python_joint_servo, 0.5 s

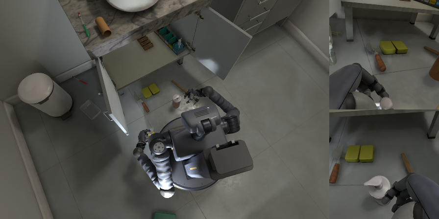R joints 21 33 -25 136 51 -96 72, 381 -79 273, -30 56 -78, 94 0 -35, 22, tips 14 22 124, 15 73 125, 6 44 74, -10 40 66, -21 39 59. L joints -57 0 35 137 79 -57 -10, 222 251 164, 18 -68 -71, -97 -26 0, 8, tips 16 -30 124, 15 -61 125, 7 -45 63, -10 -43 56, -22 -41 51. Torso joints 23. Base. Camera -105 247 1621, 32 -10 -94, -26 -96 1
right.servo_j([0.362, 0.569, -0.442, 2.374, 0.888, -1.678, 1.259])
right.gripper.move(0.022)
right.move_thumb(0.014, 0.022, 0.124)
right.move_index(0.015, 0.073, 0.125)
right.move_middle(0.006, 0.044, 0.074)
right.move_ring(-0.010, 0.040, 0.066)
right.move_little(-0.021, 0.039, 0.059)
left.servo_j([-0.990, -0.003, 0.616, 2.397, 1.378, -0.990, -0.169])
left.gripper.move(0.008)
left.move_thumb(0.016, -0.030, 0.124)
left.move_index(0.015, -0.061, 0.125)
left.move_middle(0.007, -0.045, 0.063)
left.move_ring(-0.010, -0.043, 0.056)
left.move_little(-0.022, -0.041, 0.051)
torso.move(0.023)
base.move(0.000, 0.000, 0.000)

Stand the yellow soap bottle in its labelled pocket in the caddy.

right.servo_j([0.360, 0.572, -0.439, 2.375, 0.890, -1.676, 1.258])
right.gripper.move(0.021)
right.move_thumb(0.015, 0.022, 0.124)
right.move_index(0.015, 0.072, 0.125)
right.move_middle(0.006, 0.043, 0.074)
left.servo_j([-0.987, 0.005, 0.617, 2.396, 1.382, -0.994, -0.169])
left.gripper.move(0.000)
left.move_thumb(0.017, -0.043, 0.121)
left.move_index(0.017, -0.050, 0.122)
left.move_middle(0.006, -0.045, 0.063)
left.move_little(-0.021, -0.041, 0.051)
base.move(0.000, 0.000, -0.141)
